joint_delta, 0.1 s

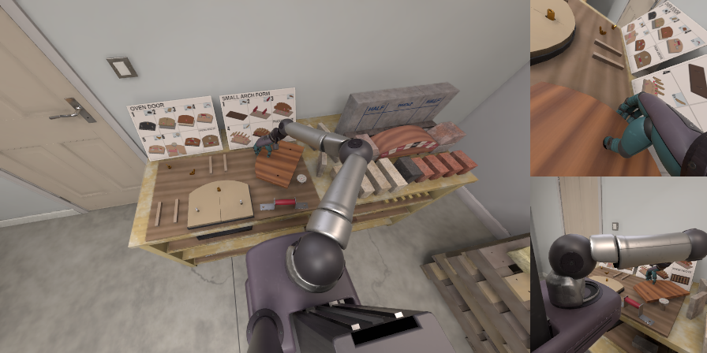R joints 40 86 67 67 -45 45 -57, 666 18 825, -1 0 -100, 44 90 -1, 44, tips 20 18 124, 20 77 126, 4 76 125, -12 72 121, -28 72 109. Torso joints 711. Base. Camera 13 138 1585, 55 -11 -83, -20 -98 0

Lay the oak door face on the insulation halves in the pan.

R490513519488505547429486t495535489i501480496m500490498r500498500l500500500 B500500500
